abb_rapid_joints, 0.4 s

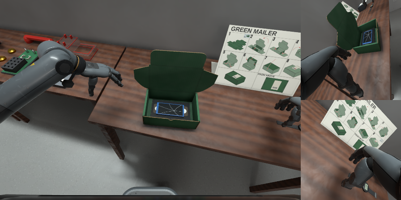R joints 30 115 -84 105 -14 -2 127, 430 -551 98, 0 0 -100, 97 -25 0, 66, tips 17 6 124, 27 88 125, 6 88 125, -16 88 121. L joints 23 63 -26 121 78 -64 -16, 521 184 167, 1 0 -100, -49 87 -1, 96, tips 17 15 121, 29 -109 122, 6 -109 124, -18 -109 120. Torso joints 673. Base. Head 0 54. Camera 123 0 637, 58 0 -81, 0 -100 0
T_ROB_R: MoveAbsJ [29.6,114.7,-84.2,104.8,-14.3,-2.3,126.9], vmax, fine, tool0;
T_ROB_R: g_MoveTo 65.8;
T_ROB_R: Set_thumb [17.2,5.7,123.8];
T_ROB_R: Set_index [27.3,87.9,124.9];
T_ROB_R: Set_middle [5.6,87.9,124.6];
T_ROB_R: Set_ring [-16.3,88.5,121.2];
T_ROB_L: MoveAbsJ [22.8,63.3,-25.7,120.7,78.3,-63.9,-16.3], vmax, fine, tool0;
T_ROB_L: g_MoveTo 96.0;
T_ROB_L: Set_thumb [16.9,15.0,120.7];
T_ROB_L: Set_index [29.4,-108.7,122.4];
T_ROB_L: Set_middle [5.6,-109.4,123.5];
T_ROB_L: Set_ring [-18.2,-109.1,120.2];
Set_torso [672.8];
Set_base [0.0,0.0,0.0];
Set_head [0.0,54.4];

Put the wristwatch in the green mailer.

T_ROB_R: MoveAbsJ [63.3,114.1,-118.1,100.8,-11.5,0.1,120.5], vmax, fine, tool0;
T_ROB_R: g_MoveTo 66.5;
T_ROB_R: Set_thumb [17.3,5.3,123.8];
T_ROB_R: Set_index [27.2,88.2,124.8];
T_ROB_R: Set_middle [5.6,87.8,124.6];
T_ROB_R: Set_ring [-16.7,88.2,121.2];
T_ROB_L: MoveAbsJ [22.7,63.3,-25.7,120.6,78.3,-63.9,-16.3], vmax, fine, tool0;
T_ROB_L: Set_thumb [16.8,15.5,120.7];
T_ROB_L: Set_index [29.1,-108.9,122.5];
T_ROB_L: Set_middle [5.6,-108.6,123.2];
T_ROB_L: Set_ring [-17.8,-108.4,120.5];
Set_head [-0.1,54.4];
